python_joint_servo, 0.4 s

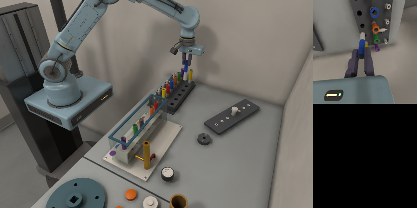R joints -35 36 -2 81 -19 73 -77, 539 320 1000, 0 0 -100, -100 0 0, 14. Torso joints 492. Camera 857 -538 1464, -38 69 -62, 88 48 0
arm.servo_j([-0.608, 0.632, -0.031, 1.421, -0.336, 1.280, -1.349])
arm.gripper.move(0.014)
torso.move(0.492)

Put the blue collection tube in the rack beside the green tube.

arm.servo_j([-0.456, 0.486, -0.030, 1.598, -0.328, 1.245, -1.490])
arm.gripper.move(0.010)
